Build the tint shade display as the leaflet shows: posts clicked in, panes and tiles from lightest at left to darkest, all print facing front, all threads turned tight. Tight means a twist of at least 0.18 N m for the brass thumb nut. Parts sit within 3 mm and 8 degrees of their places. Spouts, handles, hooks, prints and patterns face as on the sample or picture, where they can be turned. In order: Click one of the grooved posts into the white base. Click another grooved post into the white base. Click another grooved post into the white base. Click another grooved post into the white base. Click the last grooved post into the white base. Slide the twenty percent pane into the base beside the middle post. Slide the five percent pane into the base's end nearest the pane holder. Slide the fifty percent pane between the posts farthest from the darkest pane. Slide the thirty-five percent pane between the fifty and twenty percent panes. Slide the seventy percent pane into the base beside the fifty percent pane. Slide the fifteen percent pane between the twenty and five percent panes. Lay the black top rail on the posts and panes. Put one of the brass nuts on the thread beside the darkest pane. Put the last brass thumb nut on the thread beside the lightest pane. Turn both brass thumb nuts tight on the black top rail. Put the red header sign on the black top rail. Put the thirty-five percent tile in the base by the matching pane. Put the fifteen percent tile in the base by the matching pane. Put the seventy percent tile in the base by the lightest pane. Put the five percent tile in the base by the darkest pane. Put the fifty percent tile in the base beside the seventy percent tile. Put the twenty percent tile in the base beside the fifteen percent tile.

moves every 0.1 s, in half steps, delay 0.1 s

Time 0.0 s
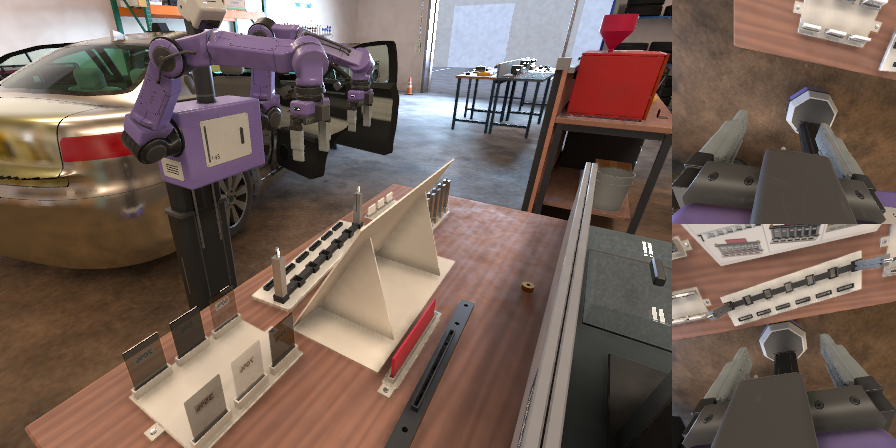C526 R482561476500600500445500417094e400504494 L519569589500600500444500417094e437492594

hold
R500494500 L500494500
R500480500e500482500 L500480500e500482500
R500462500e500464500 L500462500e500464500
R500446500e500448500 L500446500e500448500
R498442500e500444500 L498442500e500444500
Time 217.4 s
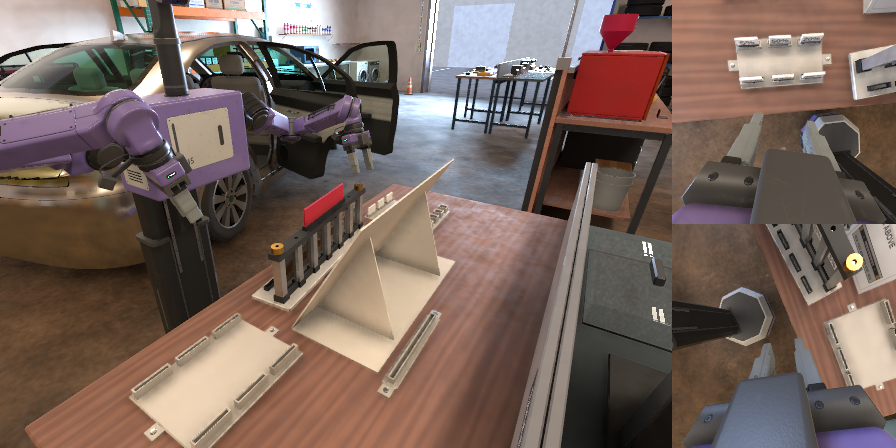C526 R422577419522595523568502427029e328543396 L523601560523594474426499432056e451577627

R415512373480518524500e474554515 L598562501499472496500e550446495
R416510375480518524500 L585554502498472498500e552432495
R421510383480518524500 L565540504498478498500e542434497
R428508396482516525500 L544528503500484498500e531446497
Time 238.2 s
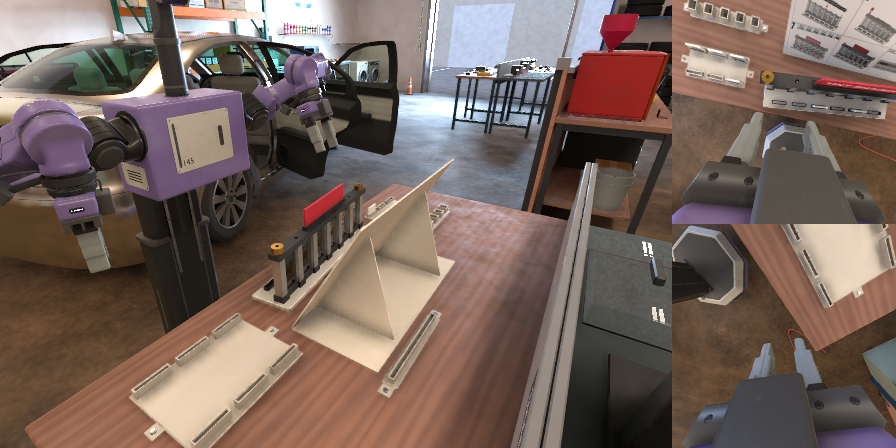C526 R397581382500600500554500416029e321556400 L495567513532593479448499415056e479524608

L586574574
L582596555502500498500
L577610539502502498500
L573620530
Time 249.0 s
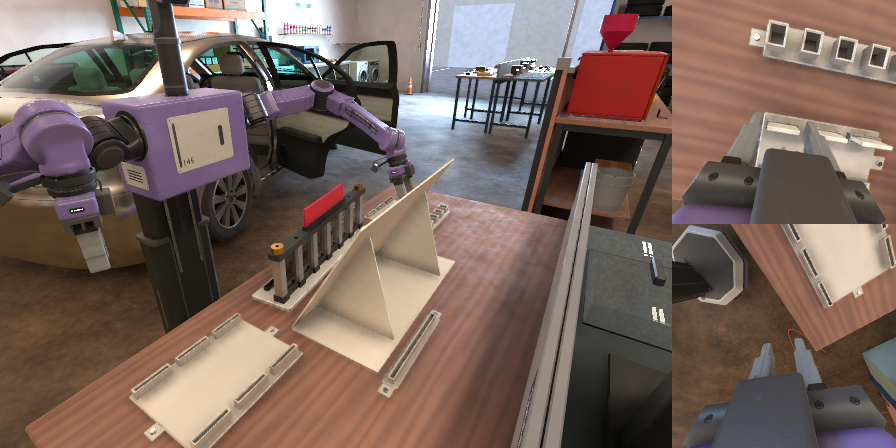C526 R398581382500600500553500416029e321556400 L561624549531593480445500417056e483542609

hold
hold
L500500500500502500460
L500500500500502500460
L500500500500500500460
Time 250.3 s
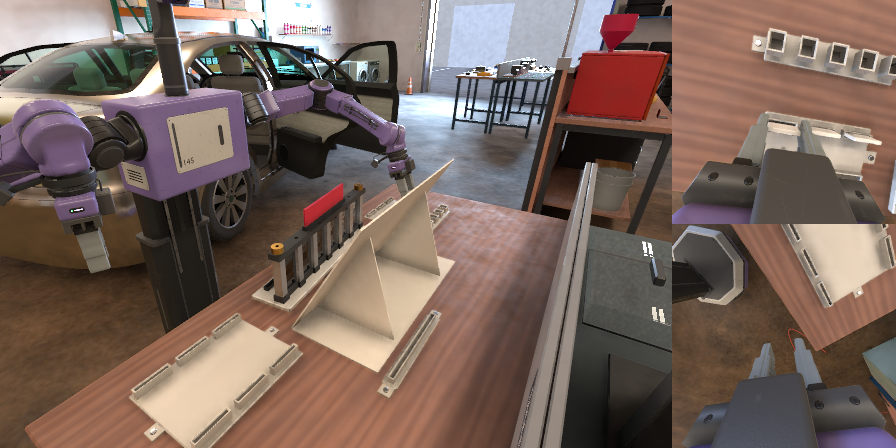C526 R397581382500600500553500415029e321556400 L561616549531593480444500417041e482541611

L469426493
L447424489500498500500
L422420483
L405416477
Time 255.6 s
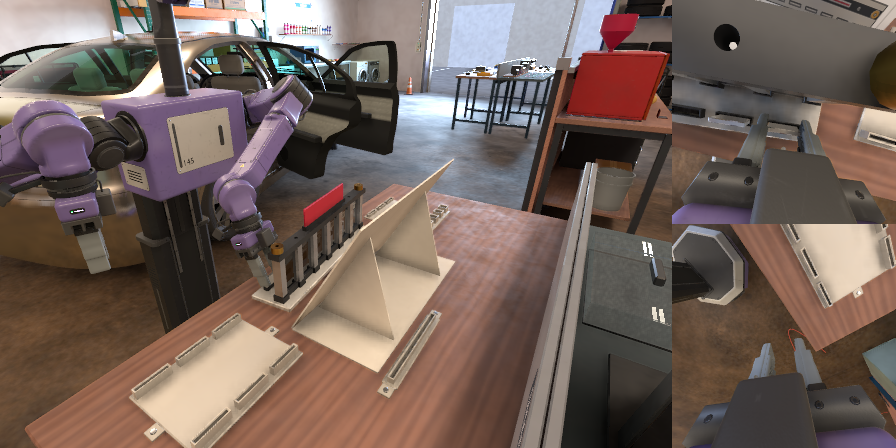C526 R398581382500600500554500416029e321556400 L460623430533593483454500411041e467530508

hold
L498502500500500502515
hold
hold
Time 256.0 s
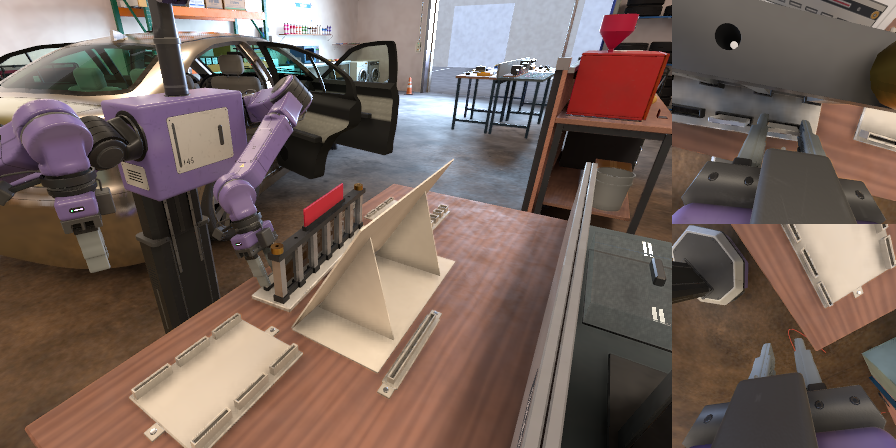C526 R397581382500600500553500416029e321556400 L460623430533593483454500411044e467531508

L500500500500500500500
L500492502
L500482502
L500460508e509478514
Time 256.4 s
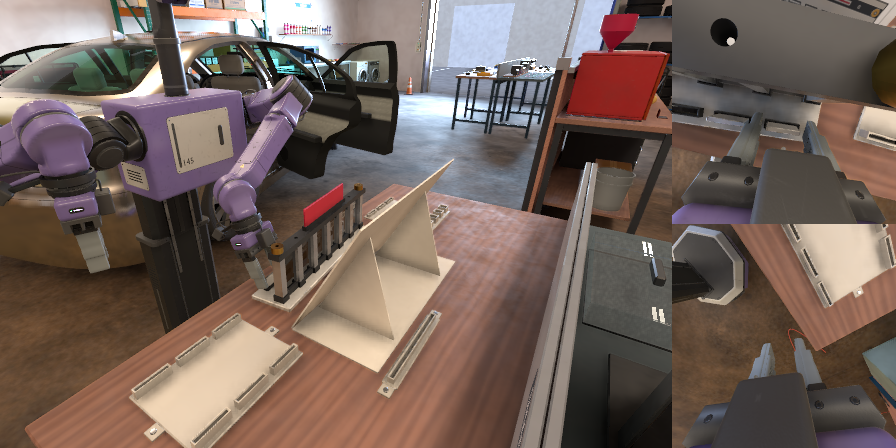C526 R397581382500600500553500415029e321556400 L459623430533593483454500411056e467530508

L502436519e516460528
L506416540e525440546
L508404565e531422566
L512400588500502500500e535416583
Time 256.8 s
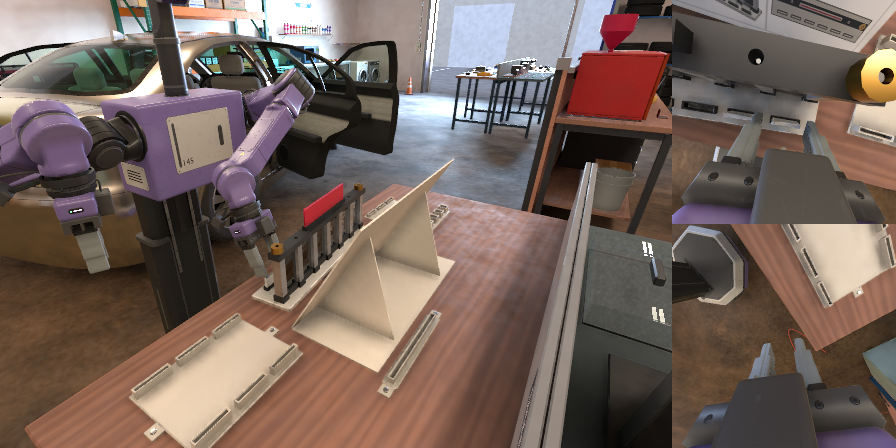C526 R397581382500600500553500415029e321556400 L459615433533593482454500411056e469525512

L515400601e536416598
L518404606502504500500e536424610
L527410610e534434618
L539422613502504500500e534450626
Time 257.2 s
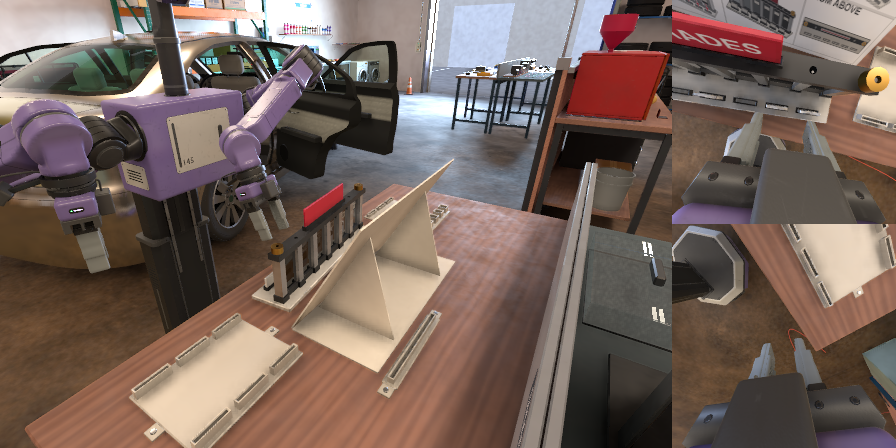C526 R397581382500600500553500416029e321556400 L462597450532593481452499412056e477509532

L555438616e536466635
L569458617e539486639
L583478616e540506644
L592490614502500500500e536524645
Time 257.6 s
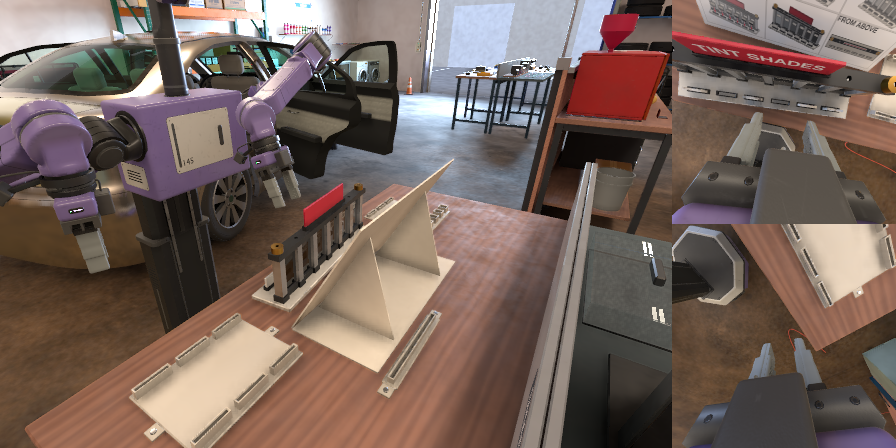C526 R397581382500600500553500416029e321556400 L469587466532593481451499413056e481504549

L597498611502502500500e530538646
L597500609e520546644
L597502609502502498500e510554641
L595502609502502498500e500564641
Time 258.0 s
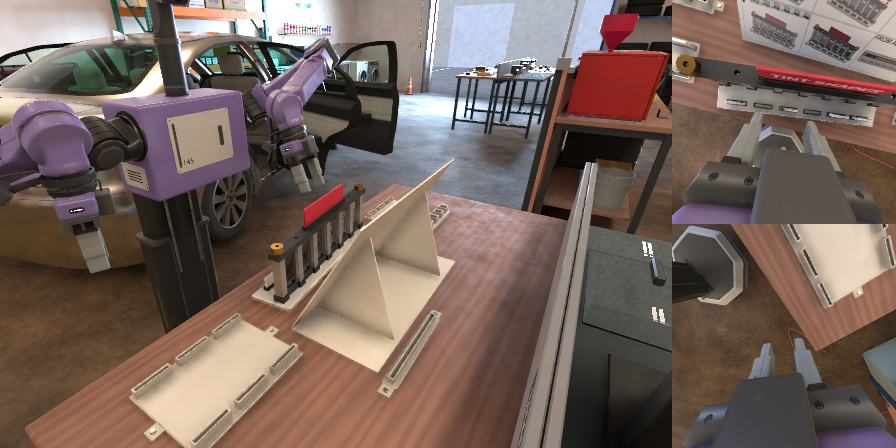C526 R397581382500600500553500416029e321556400 L486586487531593480450499414056e487512579

L597502609502504498500e490576639
L597502609
L597502611
L599504609
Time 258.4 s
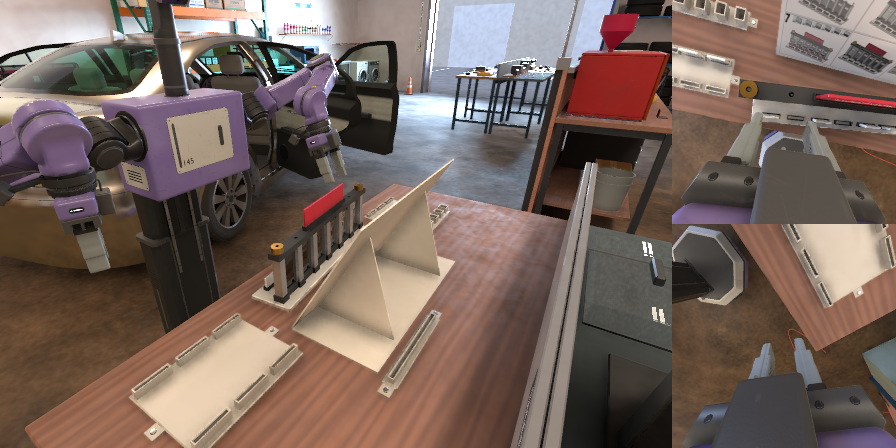C526 R397581382500600500553500416029e321556400 L501586505531593480448499415056e484525601

L600510606
L606520599502502500500
L607536591
L610554577
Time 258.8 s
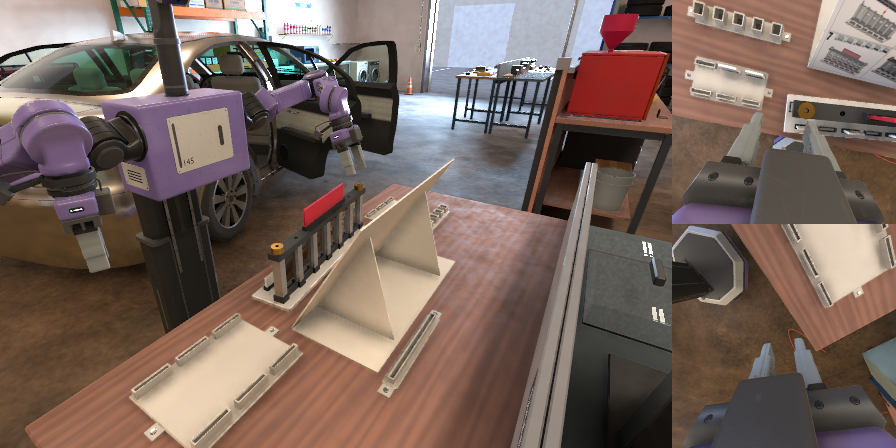C526 R397581382500600500553500416029e321556400 L518587522531593480447499415056e478538615

L610574561500502498500
L607588546500502498500
L603598535500504498500
L596596527
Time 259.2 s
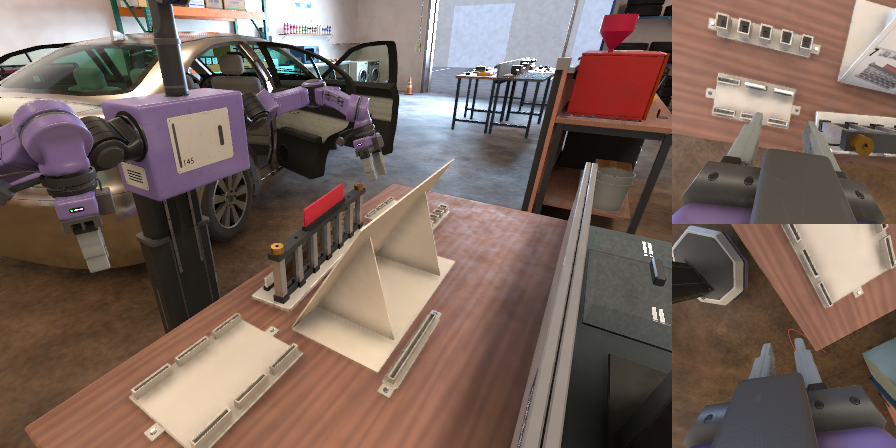C526 R397581382500600500553500415029e321556400 L533597531531593479446499416056e477541616

L589590523
L573574520e528498467
L554554516502502498500e522504474
L533534509e514502483
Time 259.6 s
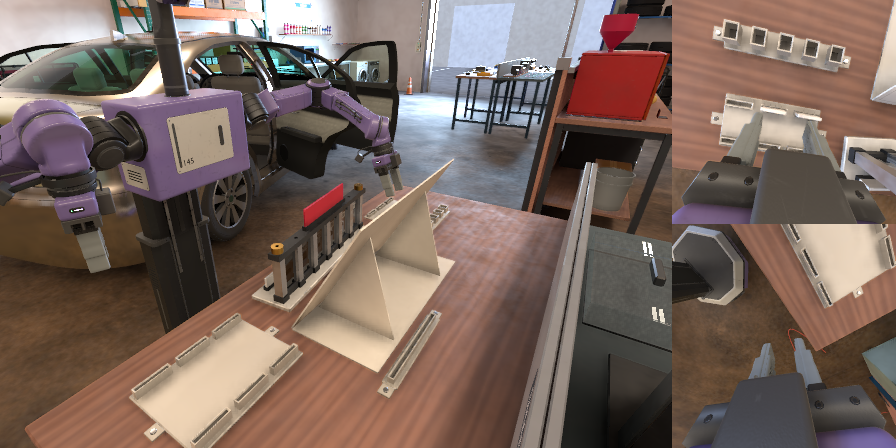C526 R398581382500600500553500416029e321556400 L548612535530593479445499417056e481540611

hold
L506506501
hold
hold
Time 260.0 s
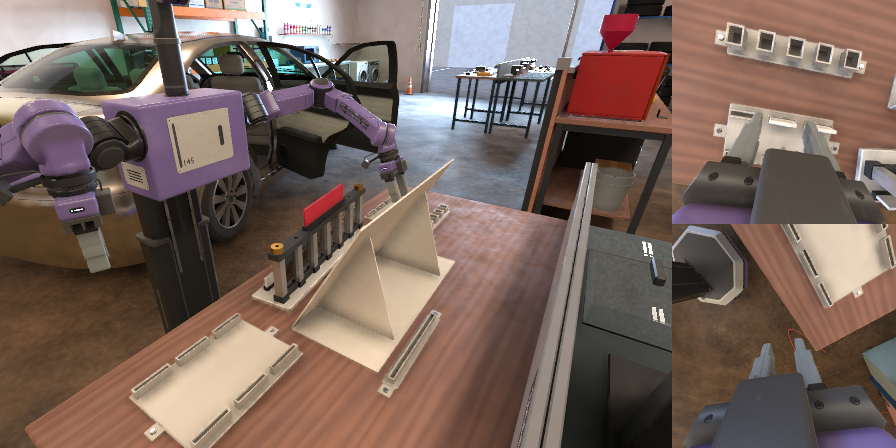C526 R397581382500600500553500416029e321556400 L552616536531593480444500417056e483540609

hold
L502508500
L502518498
L502532498
L501542496498500498500
L500542498
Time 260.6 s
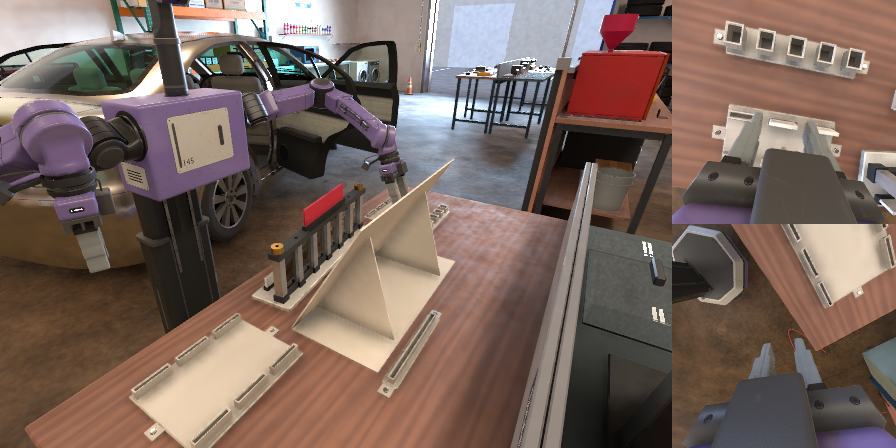C526 R397581382500600500553500415029e321556400 L552619536531593480444501417056e484541607

L500534498
L500520500
hold
hold
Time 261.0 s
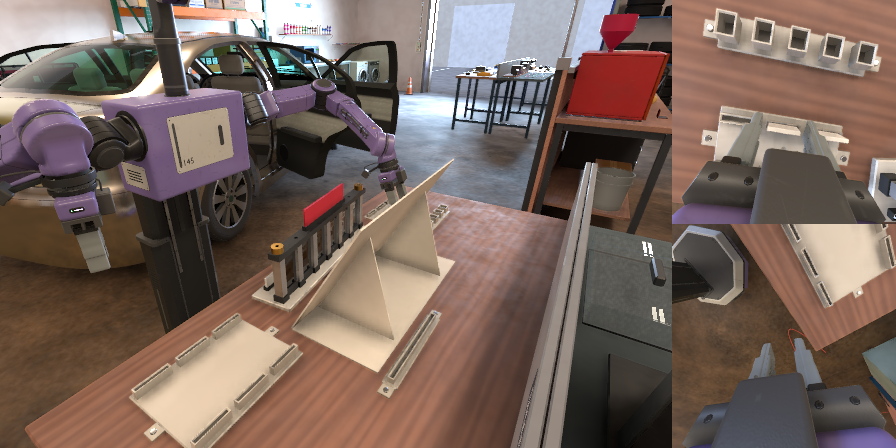C526 R397581382500600500553500416029e321556400 L552624536532593479444501417056e485541606

hold
L500500500500500500460
L500500500500500500460
L500500500500500500460
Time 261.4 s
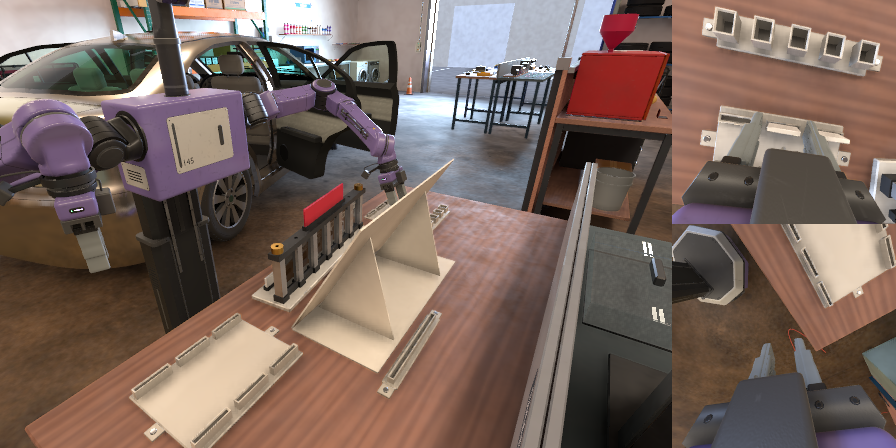C526 R397581382500600500553500416029e321556400 L552624536532592479444501417043e485541606

L500500500500500500490
L500496500500500500490
L500486500500500500490
L500472500
L500456500
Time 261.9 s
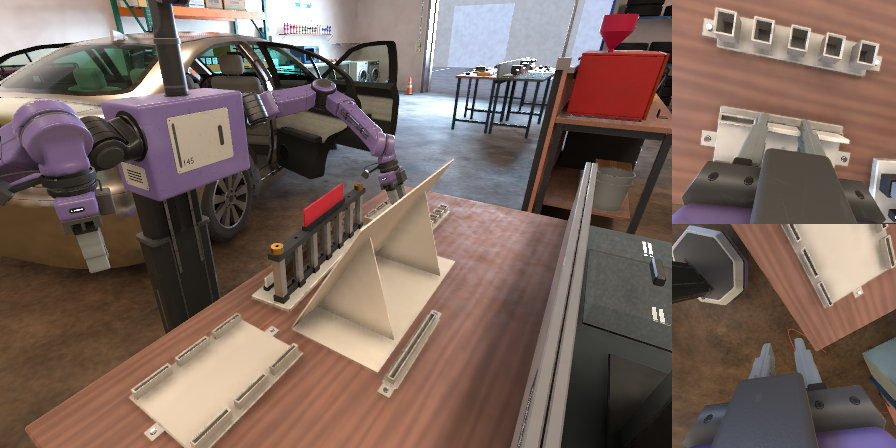C526 R397581382500600500553500416029e321556400 L552624536532593479444501417041e485541607

L498442500
L496434499
L488428497
L475424491500498502500
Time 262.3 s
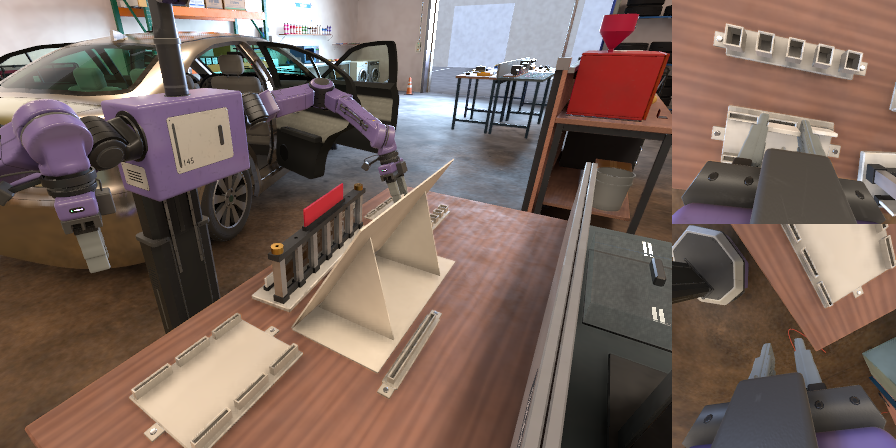C526 R397581382500600500553500416029e321556400 L552614536532592479444501417041e483540609

L457418480
L440410473500496502500e483500521
L426406465500496500500e484496519
L418404462500496500500
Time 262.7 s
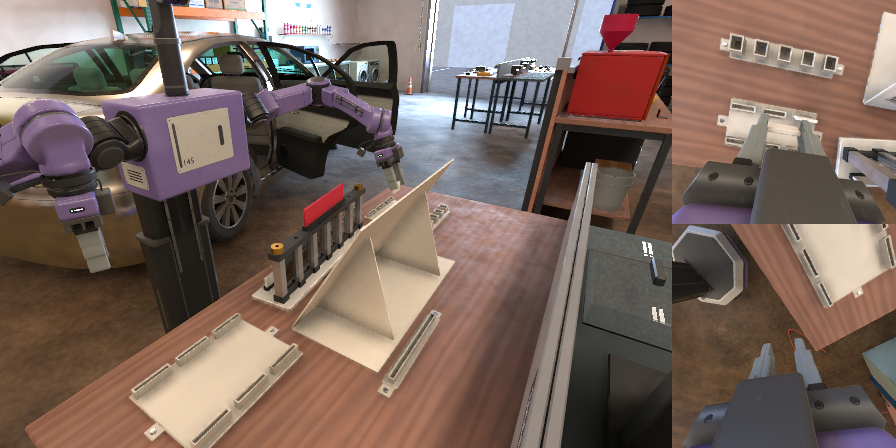C526 R398581382500600500553500416029e321556400 L547602533532593479445500416041e480539612

L411410458500496500500
L403420456500496500500
L392442452500496502500
L384466448500496502500
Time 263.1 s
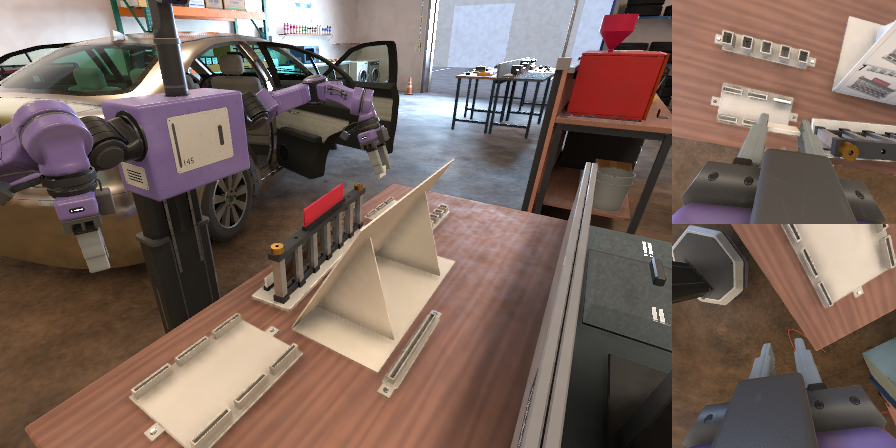C526 R397581382500600500553500415029e321556400 L530586526533592480448500415041e478536613

L379490445502496502500
L380504441e515458467
L388526439500498500500e520454453
L402552434500498500500e530456435
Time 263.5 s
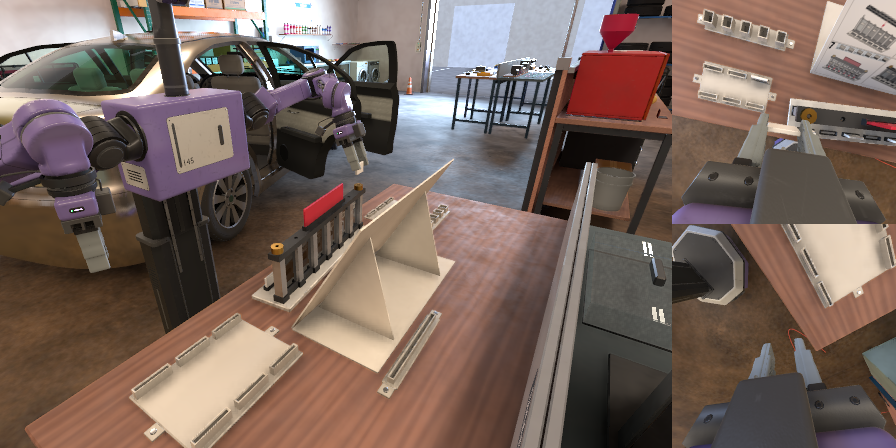C526 R397581382500600500553500416029e321556400 L511583516533592481450500414041e481529609

L420578434500496502500e539458416
L435596431499496504500e544468401
L447604431499496504500e546480391
L451610432500496502500e544492381
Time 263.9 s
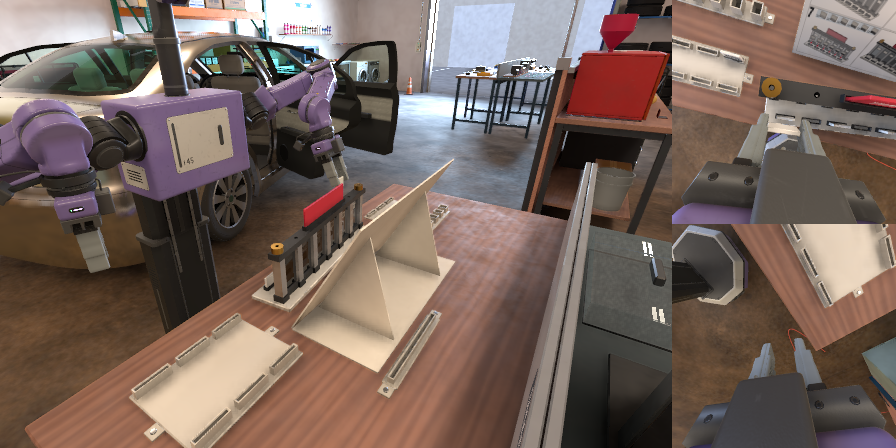C526 R397581382500600500553500415029e321556400 L498596505533593482452501412041e487523593

L456604437e540504382
L461596444498498502500e532514392
L469576454498498502500e523518413
L476556468
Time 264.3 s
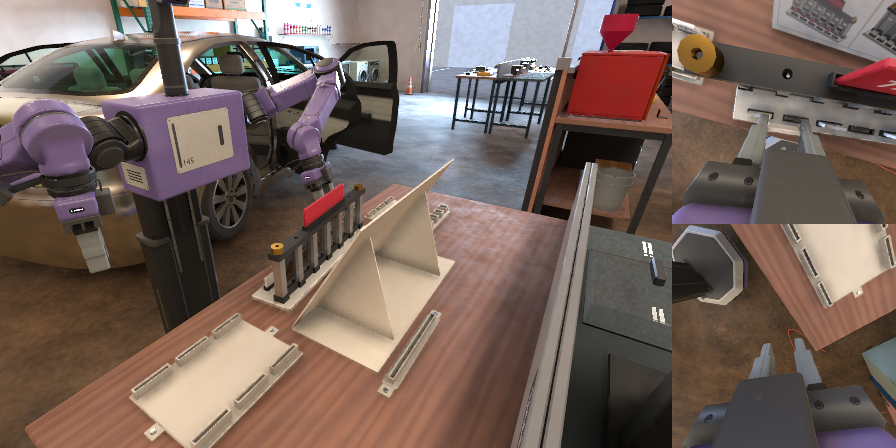C526 R397581382500600500553500416029e321556400 L492610496533593483453501412041e492523579

L486534481
L492518490
hold
hold
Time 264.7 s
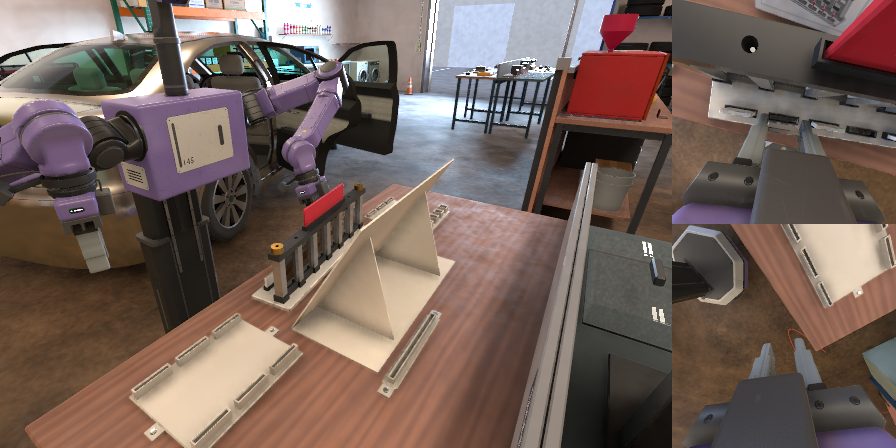C526 R397581382500600500553500416029e321556400 L489618492533593483454500411041e494525570

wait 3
L502500500
hold
hold
L502498502
hold
hold
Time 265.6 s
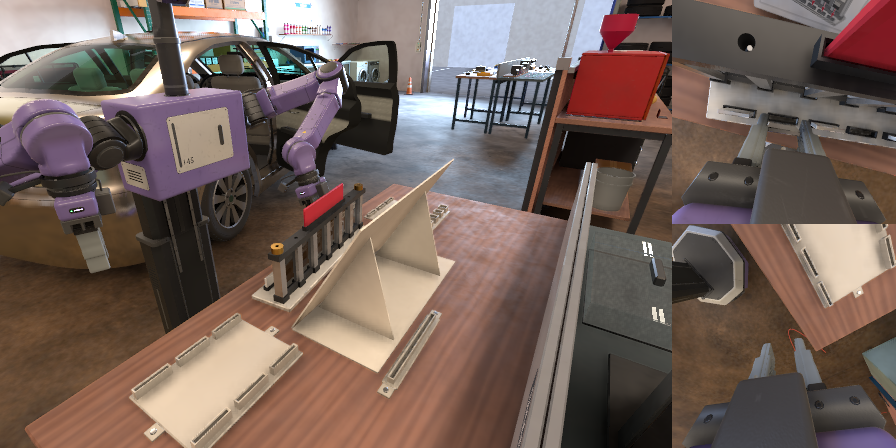C526 R397581382500600500553500415029e321556400 L489618492533593483454500411041e494525570

L500500500
hold
L507502495
L516504493498500500500
L516508493498500502500
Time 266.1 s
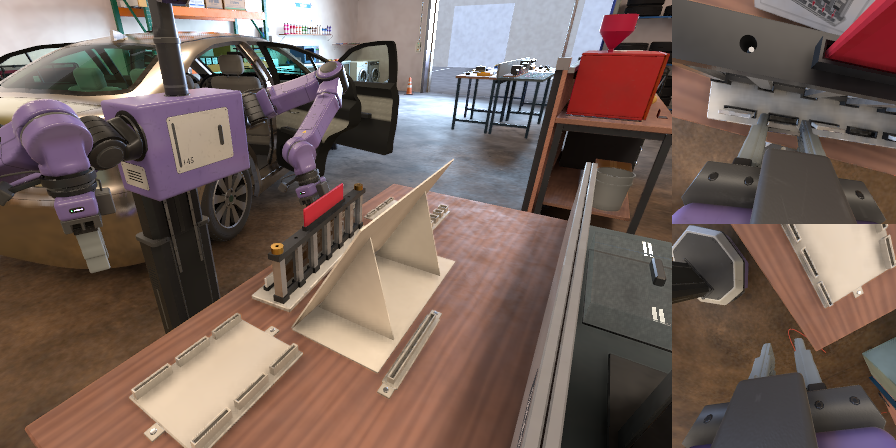C526 R397581382500600500553500416029e321556400 L490618491533593483454500411041e495525570

L511510496500500502500
L502514498
L500516500500500500500
L500520502
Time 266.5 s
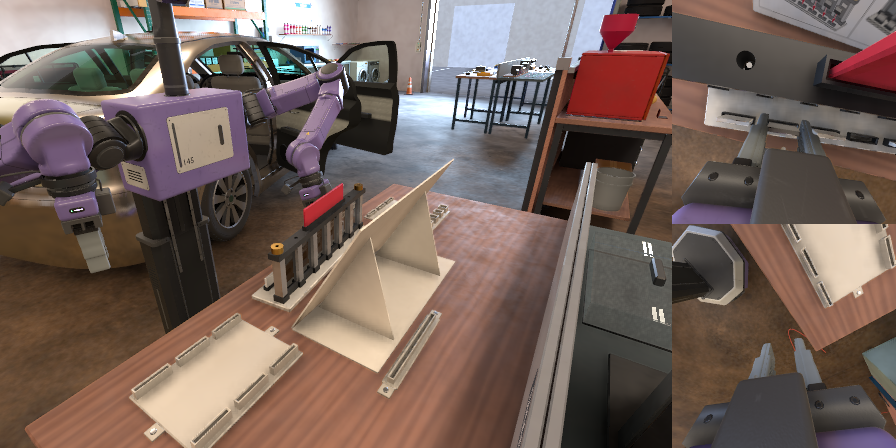C526 R397581382500600500553500416029e321556400 L492620491532593482454499411041e495526570

L500522502500500498500
L500518502
hold
hold
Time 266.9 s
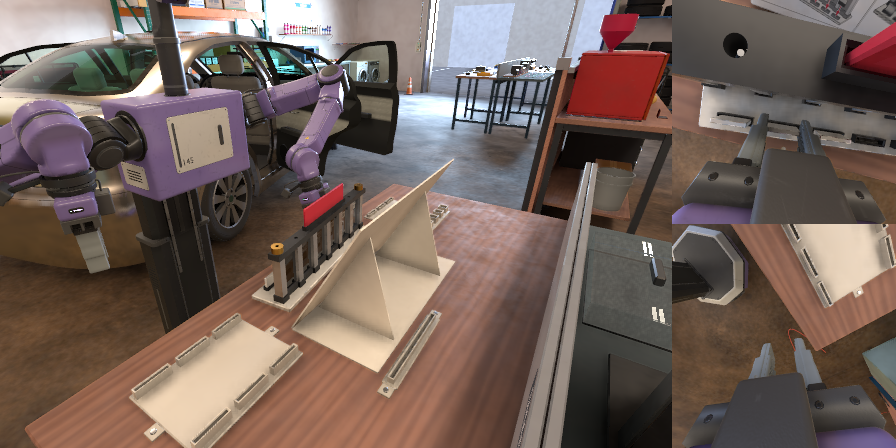C526 R397581382500600500553500415029e321556400 L492623491533593482454499411041e495528568

hold
L502502500500500500515
hold
hold
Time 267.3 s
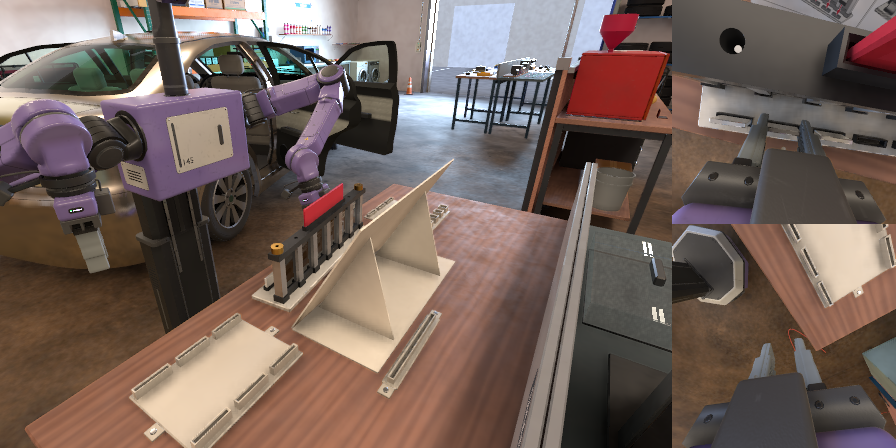C526 R397581382500600500553500415029e321556400 L492623491533593483454500411047e495528568

hold
L498494500
L498484500
L501464504e494486519
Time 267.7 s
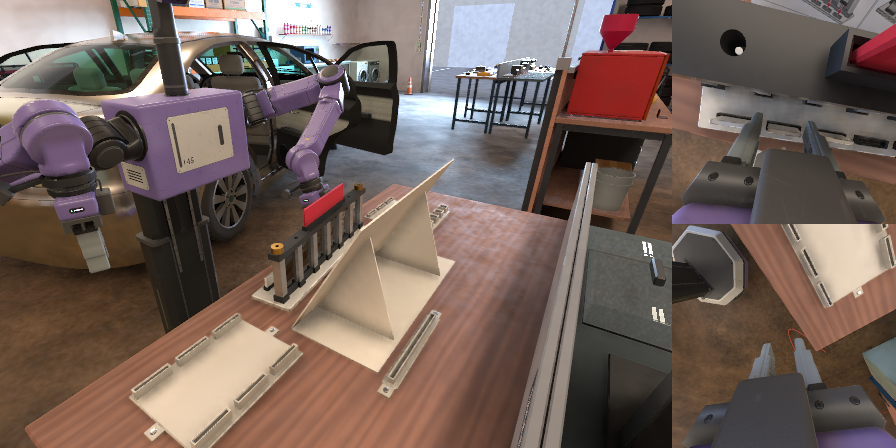C526 R397581382500600500553500416029e321556400 L492623491533593483454500411056e495528568

L504442511e490478537
L511420527e483472562
L514406548500504500500e473472595
L520396568e464482617
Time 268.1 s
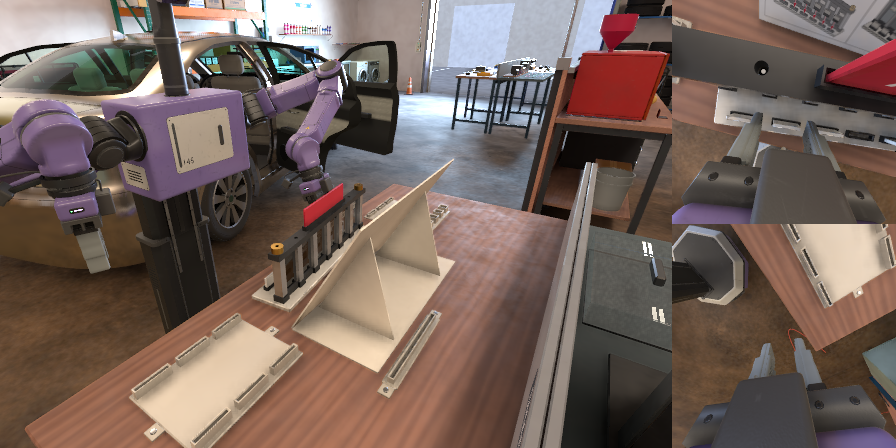C526 R397581382500600500553500416029e321556400 L493613493533593482454500411056e494524573

L520394578500504500500e457494632
L523396583500504500500e451510631
L529400584e448528626
L541410583502504500500e448546616
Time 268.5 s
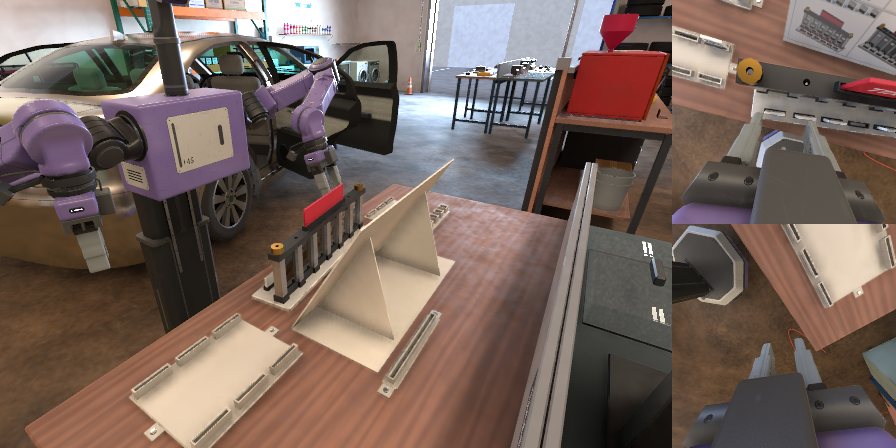C526 R397581382500600500553500415029e321556400 L496596506533593481451499413056e487523594

L560424583e452560598
L581448579502504500500e461570575
L601474573502504500500
L610506561502504500500
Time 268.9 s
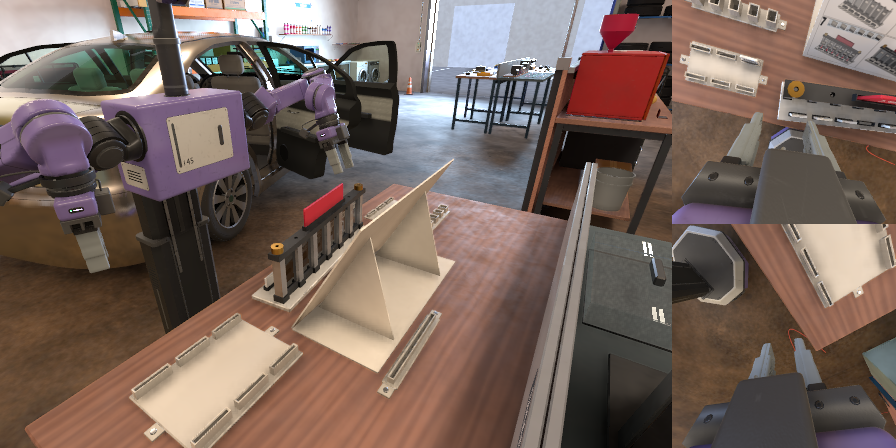C526 R397581382500600500553500415029e321556400 L508583520532593480449499414056e478535614

L614538541502504498500
L608568519
L598590501502502498500
L590602491502502498500
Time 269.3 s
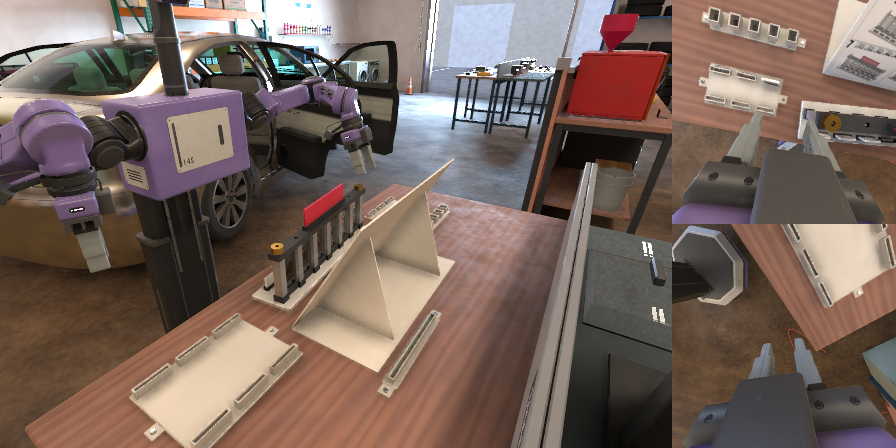C526 R397581382500600500553500415029e321556400 L525592525531593480447500415056e478538614

L585606484500504500500
L580602482
L571592485498504498500
L556576488
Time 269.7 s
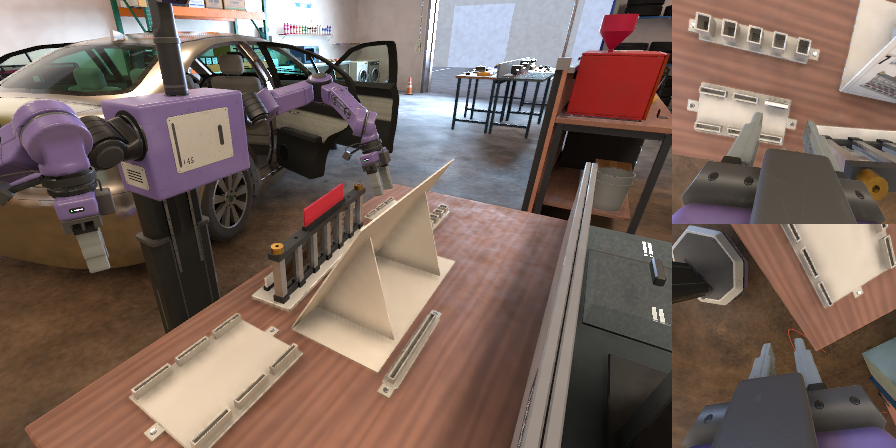C526 R397581382500600500553500416029e321556400 L539608523530593480446500416056e485535606

L539554490499504496500
L524534493
hold
hold
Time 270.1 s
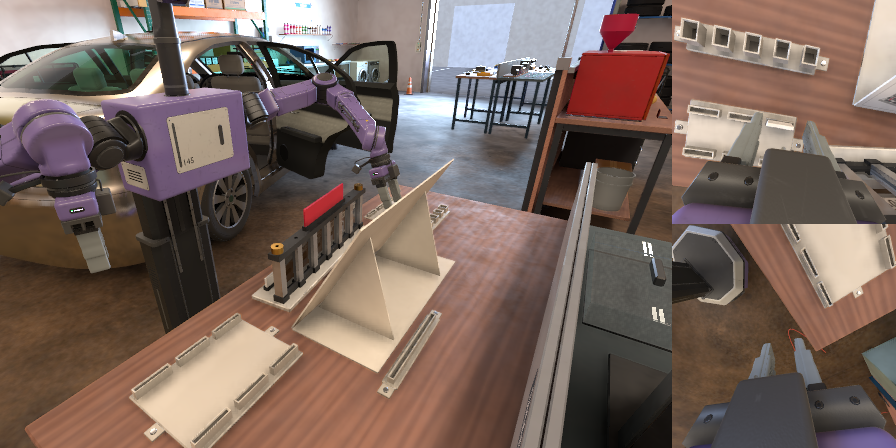C526 R397581382500600500553500416029e321556400 L544616521531593479444500417056e487535601

hold
hold
L500508502
L497518503
L496532507e502514500
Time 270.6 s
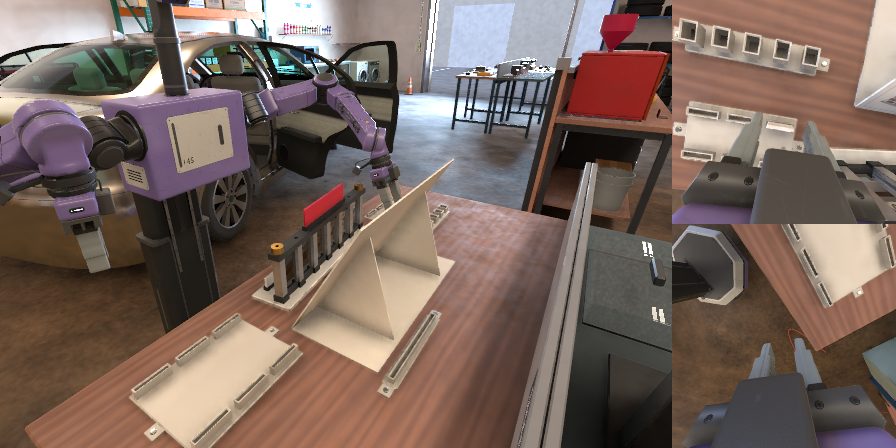C526 R397581382500600500553500415029e321556400 L544617521532592479444500417056e488536601

L496542509e505518497
L498542508e505516497
L501534504e505510495
L500520500
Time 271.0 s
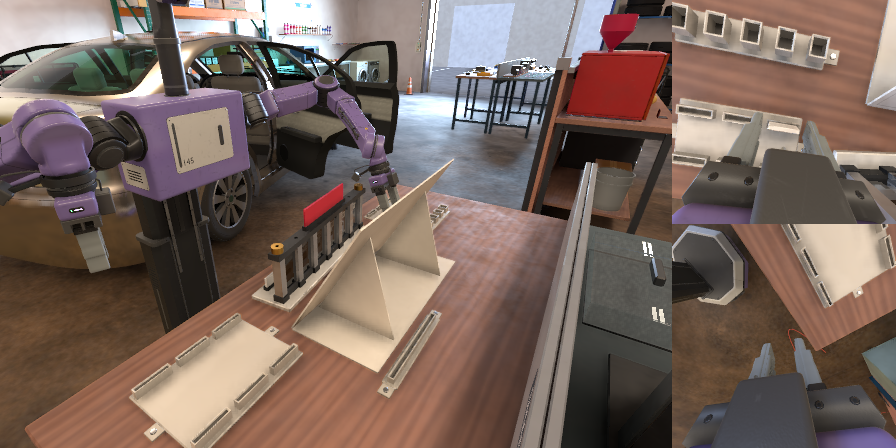C526 R397581382500600500553500415029e321556400 L544623523532593479444500417056e488538601

hold
hold
hold
L500500500500500500460
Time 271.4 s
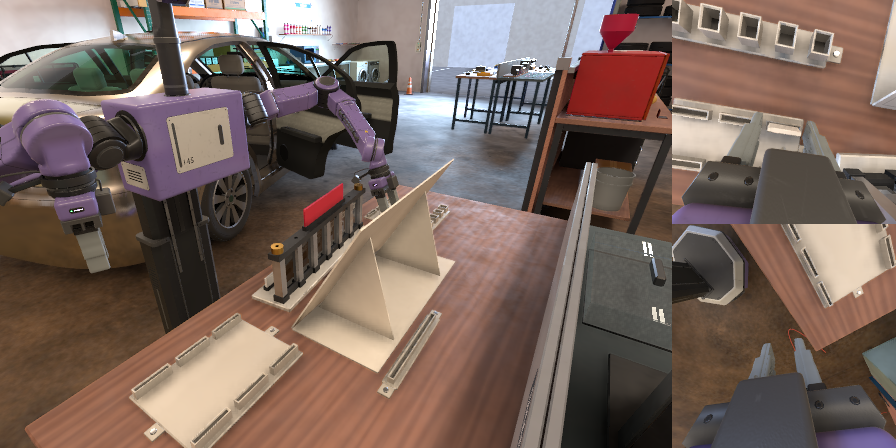C526 R397581382500600500553500415029e321556400 L544625523532593479444500417056e488538600

L500500500500500500460
L500500500500500500460
L500500500500500500490
L500494500500500500490
L500484502500500500490
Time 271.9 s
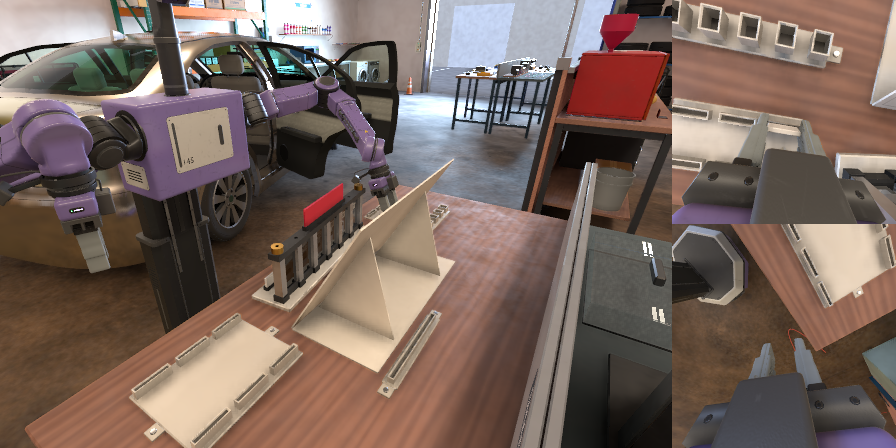C526 R397581382500600500553500416029e321556400 L544624523532593479444500417041e489538600

L500470502
L500456502
L498442500
L497432497
